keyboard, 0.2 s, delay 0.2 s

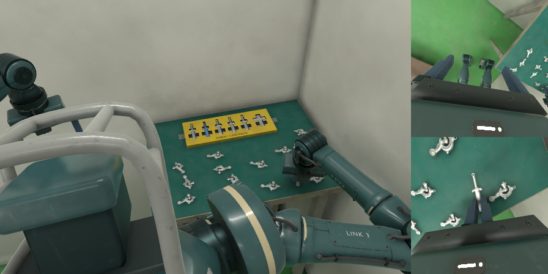R 228 758 595, 4 96 28, 98 1 -17, 9. L -395 511 529, 0 100 0, 89 0 45, 110. Base. Camera 773, -5 69 72, 100 7 0

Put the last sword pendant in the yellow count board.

R> a4 r13 w3 x9
